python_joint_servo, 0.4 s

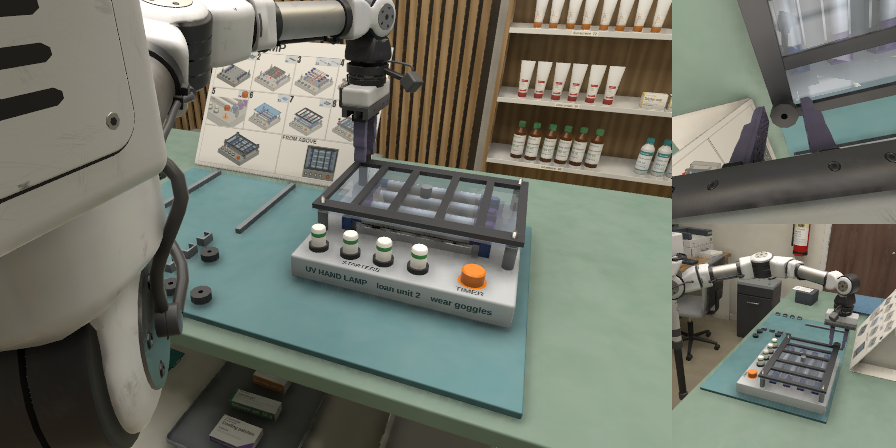R joints -33 104 99 58 73 89 -111, 896 51 116, 0 0 -100, -100 3 0, 35. Torso joints 620. Base. Camera 145 -184 394, 82 32 -48, 36 -93 1
arm.servo_j([-0.584, 1.813, 1.735, 1.014, 1.277, 1.559, -1.945])
arm.gripper.move(0.035)
torso.move(0.620)
base.move(0.000, 0.000, 0.000)

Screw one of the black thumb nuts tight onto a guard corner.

arm.servo_j([-0.584, 1.814, 1.735, 1.014, 1.275, 1.559, -1.965])
arm.gripper.move(0.026)
